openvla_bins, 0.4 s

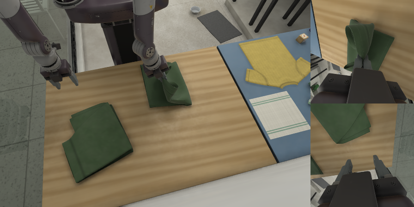R -382 -86 780, 0 45 89, -97 21 -11, 65. L 36 -119 835, 34 35 87, -91 36 21, 8. Base. Camera 841, -1 -45 -89

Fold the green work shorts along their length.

128 128 128 128 128 128 177 129 128 128 128 128 128 12 128 128 128
